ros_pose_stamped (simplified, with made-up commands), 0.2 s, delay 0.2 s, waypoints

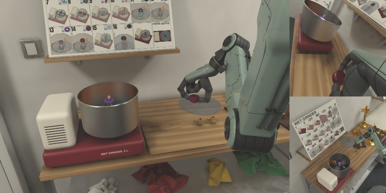R 333 -395 165, 0 2 -100, 100 -6 0, 21, tips 22 29 128, 23 83 130, 8 54 76, -13 50 69. Base. Camera 115 381 562, 45 -78 -43, -87 -49 -3
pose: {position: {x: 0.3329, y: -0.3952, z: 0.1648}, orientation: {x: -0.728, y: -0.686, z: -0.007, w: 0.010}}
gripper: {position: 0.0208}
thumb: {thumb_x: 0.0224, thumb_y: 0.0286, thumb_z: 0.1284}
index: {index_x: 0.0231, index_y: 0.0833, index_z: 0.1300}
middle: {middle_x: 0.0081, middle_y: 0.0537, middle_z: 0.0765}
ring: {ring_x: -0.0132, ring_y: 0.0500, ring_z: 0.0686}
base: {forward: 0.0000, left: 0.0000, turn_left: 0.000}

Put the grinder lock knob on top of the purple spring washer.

pose: {position: {x: 0.4075, y: -0.3645, z: 0.2248}, orientation: {x: -0.701, y: -0.712, z: -0.012, w: 0.014}}
gripper: {position: 0.0062}
thumb: {thumb_x: 0.0231, thumb_y: 0.0367, thumb_z: 0.1261}
index: {index_x: 0.0246, index_y: 0.0744, index_z: 0.1271}
middle: {middle_x: 0.0081, middle_y: 0.0537, middle_z: 0.0763}
ring: {ring_x: -0.0142, ring_y: 0.0520, ring_z: 0.0679}
base: {forward: -0.0002, left: 0.0000, turn_left: 0.001}
